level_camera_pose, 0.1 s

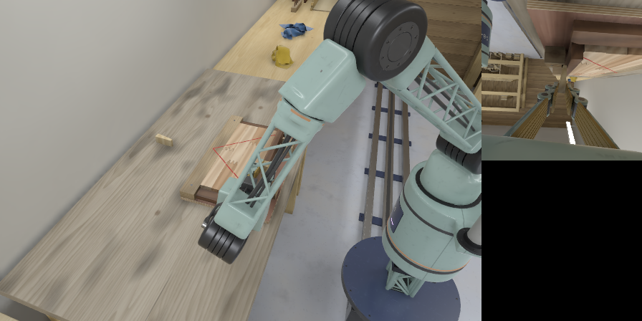R 72 670 729, 32 25 91, -94 -8 35, 18. Base. Camera 786, 0 66 75, 100 0 0
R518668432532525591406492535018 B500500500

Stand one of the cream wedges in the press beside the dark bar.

R517669430533514593406492534000
